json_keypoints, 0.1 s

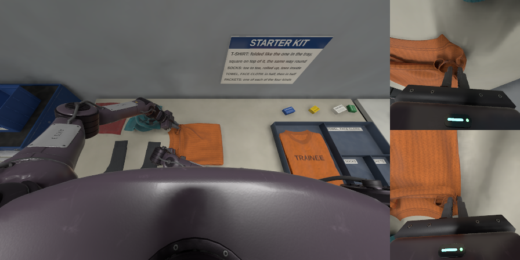R 294 111 42, 10 -22 -97, -99 -2 -10, 11. L 531 119 40, 1 -56 -83, 100 1 0, 12. Base. Head 0 63. Camera 119 2 801, 45 0 -89, 0 -100 0
{"right": {"points": [281.8, 137.3, 158.4, 309.4, 111.8, 43.4, 278.6, 111.2, 40.4]}, "left": {"points": [530.6, 186.6, 139.6, 547.4, 119.1, 40.4, 515.1, 118.8, 40.5]}, "base": [0.0, 0.0, 0.000], "head": [-0.001, 1.100]}

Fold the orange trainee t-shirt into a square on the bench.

{"right": {"points": [281.9, 137.4, 158.7, 316.3, 111.9, 44.4, 271.6, 111.0, 40.0]}, "left": {"points": [530.1, 186.5, 139.4, 553.2, 119.1, 40.3, 507.9, 118.6, 40.4]}, "head": [0.001, 1.099]}
